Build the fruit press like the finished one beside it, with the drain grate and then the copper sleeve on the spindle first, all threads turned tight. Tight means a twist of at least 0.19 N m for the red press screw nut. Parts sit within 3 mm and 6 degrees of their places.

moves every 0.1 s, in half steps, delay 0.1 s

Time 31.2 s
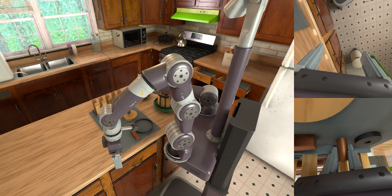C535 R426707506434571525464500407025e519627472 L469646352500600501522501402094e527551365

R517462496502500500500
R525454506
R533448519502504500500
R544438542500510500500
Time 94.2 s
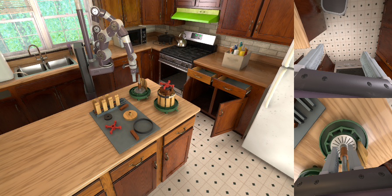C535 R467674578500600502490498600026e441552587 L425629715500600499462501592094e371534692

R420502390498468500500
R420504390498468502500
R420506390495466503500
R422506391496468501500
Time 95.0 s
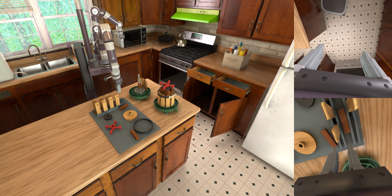C535 R436676534501600502447499585026e422556560 L425629715500600499462501592094e371534692

R489510485498488502500
R497508497
hold
hold
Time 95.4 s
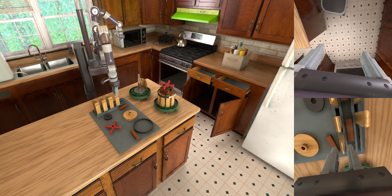C535 R433678529500600501439500579026e421558557 L425629715500600500462501592094e371534692

hold
hold
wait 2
R502498502
hold
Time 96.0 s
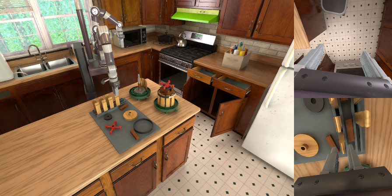C535 R433679529500600500439500579026e421558557 L425629715500600500462500592094e371534692

R500498502
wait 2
R500504502
R500510502
R500518502
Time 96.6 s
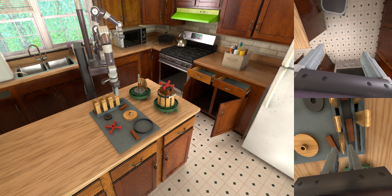C535 R433679529500600500439500579026e421558556 L425629715500600500462501592094e371534692

R498524502
R497520503
R499512504
R500504502
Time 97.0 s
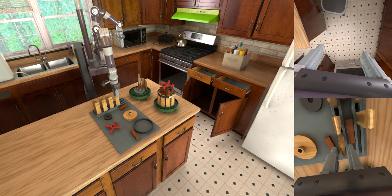C535 R433684529500600501439500579026e422562554 L425629715500600500462500592094e371534692

R500500502500500500474
hold
hold
hold
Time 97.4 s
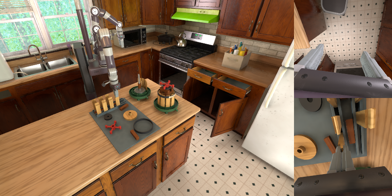C535 R433684529500600501439499579005e422562553 L425629715500600500462500592094e371534692

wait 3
R500494502
R500488502
R505476507
R512464513
R526458522
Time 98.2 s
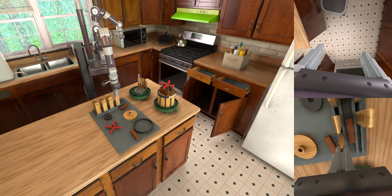C535 R433682530500600500439500579005e422561555 L425629715500600500462500592094e371534692

R540460531500498500500
R562468544500492500500
R584476557500486500500
R599482563500480498500
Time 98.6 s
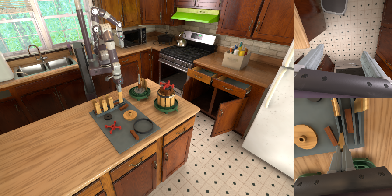C535 R442674536499600500437500578005e425555563 L425629715500600500462500592094e371534692

R603486564502474498500
R605488564502470498500
R604488566502468498500
R604490566500468498500
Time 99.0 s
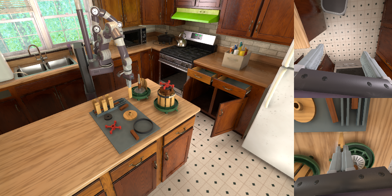C535 R463671548499600500425499566005e436554572 L425629715500600500462500592094e371534692

R605490564500468498500
R600492565502468498500
R592492563503470497500
R574494562501472496500
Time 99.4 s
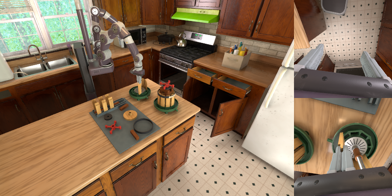C535 R484669562498600500412499547005e447557580 L425629715500600500462500592094e371534692

R556496563500476498500
R528502551500484498500
R503506533500490498500
R492510517
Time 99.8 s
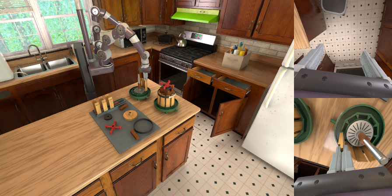C535 R497669574499600499405500532005e453559587 L426629715500600500462500592094e371534692

R493514505
R496512501
hold
hold
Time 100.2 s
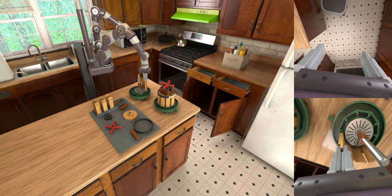C535 R496672576500600500405500530005e454560588 L425629715500600500462501592094e371534692

hold
hold
R498498500
hold
R498502500502500500500
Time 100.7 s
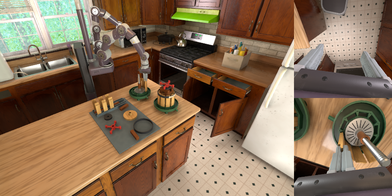C535 R496672576500600500405500530005e454560588 L426629715500600500462501592094e371534692

R496504501
R496506501
R496508501
R498510502
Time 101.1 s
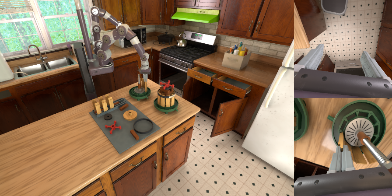C535 R496674576500600501405499530005e455561587 L426629715500600500462501592094e371534692

R498510502
R498510500
R498510500
R498510502
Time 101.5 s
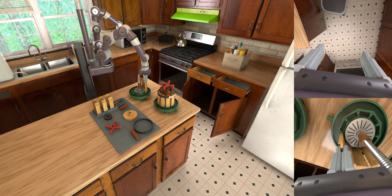C535 R496676576500600501405499530005e456563587 L426629715500600500462501592094e371534692

R498508502
R498508502
R498508502
R498506502
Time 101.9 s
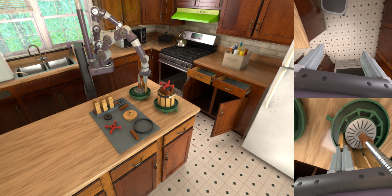C535 R496679576499600500405499530005e457564587 L426629715500600500462501592094e371534692

R498504500
hold
hold
hold
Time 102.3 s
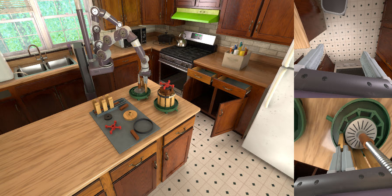C535 R496679576500600500405500530005e457565586 L425629715500600499462501592094e371534692

R500498500
hold
hold
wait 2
R498500500500500498521
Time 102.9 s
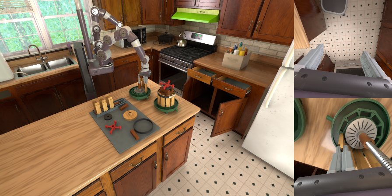C535 R496679576499600501405499530005e458565587 L426629715500600500462501592094e371534692

hold
hold
hold
R496494501
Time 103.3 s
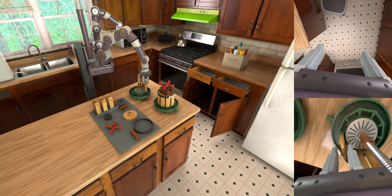C535 R496680576500600501405500530026e458565586 L426629715500600500462501592094e371534692

R496488501
R490476500
R481464494
R459466481500502500500
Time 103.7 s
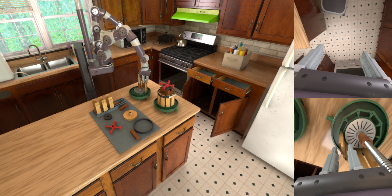C535 R495676576500600501405500530026e456563587 L426629715500600500462500592094e371534692

R428480466500504500500
R400494451500508500500
R385498444500516502500
R380498441500522502500
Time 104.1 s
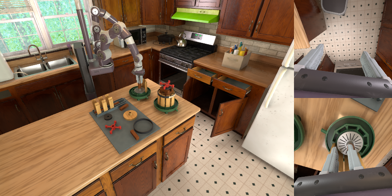C535 R479673567501600501406500534026e447557583 L426629715500600499462501592094e371534692

R380500441500524502500
R378500440500526502500
R378500440498526502500
R376502442498526502500
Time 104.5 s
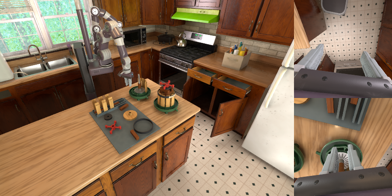C535 R455673555501600501414500550026e434553575 L425629715500600499462501592094e371534692

R376502440499526504500
R378504440499528504500
R380508441497528503500
R389510447497526503500
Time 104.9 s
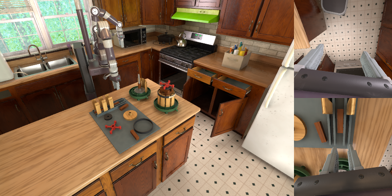C535 R430674542501600501425500566026e420552567 L425629715500600499462501592094e371534692

R404512454499524504500
R431514468500522502500
R461516483500516502500
R483514492497508503500
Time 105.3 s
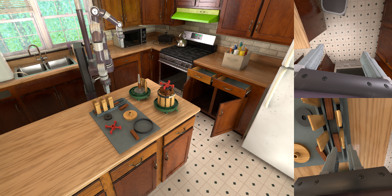C535 R412677534501600501437500578026e408554560 L425629715500600500462501592094e371534692

R494508499
hold
R500500502
R500500502500500500500
